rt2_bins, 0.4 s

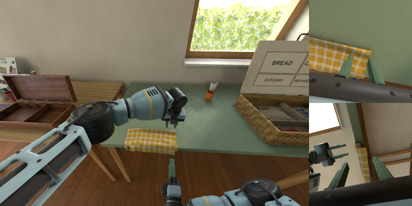R 396 -67 -8, 100 -1 0, 0 -1 -100, 60. L 571 -70 74, 10 0 -99, 0 -100 0, 35. Base. Head 3 39. Camera 192 4 540, 78 4 -63, 5 -100 0

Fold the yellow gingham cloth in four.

0 128 128 128 128 128 128 115 128 128 128 128 128 128 173 132 114 127 128 128
